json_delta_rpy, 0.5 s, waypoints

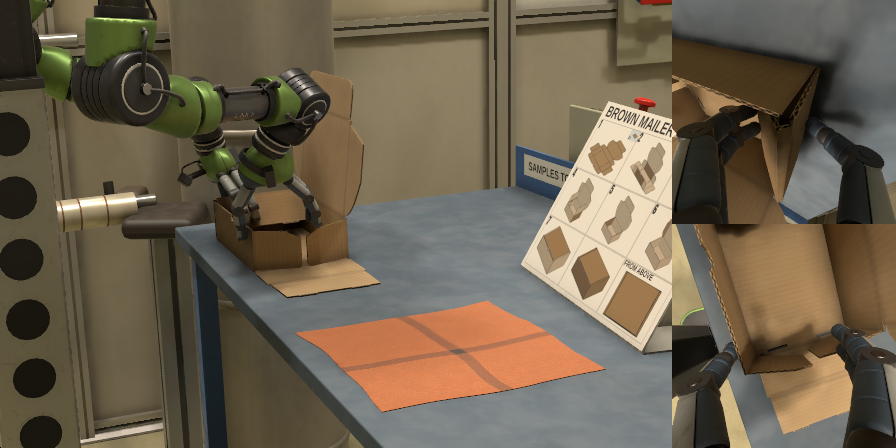R 304 -17 77, 20 31 -93, 97 -19 14, 105, tips 0 -59 148, 12 60 149, -12 67 148. L 312 196 37, 29 -40 -87, 5 91 -41, 50, tips 0 33 145, 12 -37 147, -12 -33 147. Base. Camera -243 -1759 536, 34 91 -25, 93 -36 -4

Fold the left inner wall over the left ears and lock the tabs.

{"right": {"position": {"x": 2.2, "y": 0.1, "z": -3.1}, "rotation": {"roll": 0.3, "pitch": 1.6, "yaw": 0.0}, "grip": 0.68, "thumb": {"thumb_x": 0.0, "thumb_y": 4.9, "thumb_z": -0.2}, "index": {"index_x": 0.0, "index_y": -3.9, "index_z": -0.7}, "middle": {"middle_x": 0.0, "middle_y": -10.6, "middle_z": 1.3}}, "left": {"position": {"x": 0.3, "y": 0.0, "z": -0.1}, "rotation": {"roll": 0.0, "pitch": 0.1, "yaw": 0.0}, "grip": 0.39, "thumb": {"thumb_x": 0.0, "thumb_y": 0.1, "thumb_z": -0.1}, "index": {"index_x": 0.0, "index_y": 0.5, "index_z": 0.0}, "middle": {"middle_x": 0.0, "middle_y": 0.2, "middle_z": 0.0}}}
